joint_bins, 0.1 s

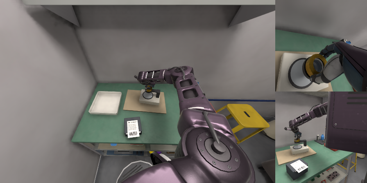R joints 81 51 -111 71 -124 73 -64, 537 -429 157, 0 0 -100, 17 -99 0, 51, tips 12 7 105, 20 70 106, 5 70 105, -8 36 47, -18 35 42. Torso joints 814. Base. Head -33 47. Camera 119 -47 714, 57 -37 -73, -54 -84 0

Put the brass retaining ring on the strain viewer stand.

128 128 128 128 128 128 128 114 127 119 129 129 133 129 128 132 129 128 128 128 128 128 128 128 128 128 128 128 128
